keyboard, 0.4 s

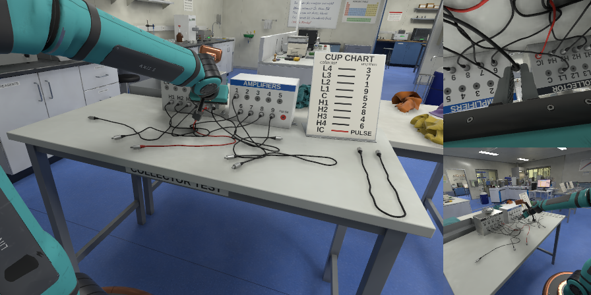R -18 256 871, 12 59 80, -99 0 15, 12. Camera 364, 1 43 90, 100 -3 0

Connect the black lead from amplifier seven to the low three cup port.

> a72 r25 w49 e3 x12
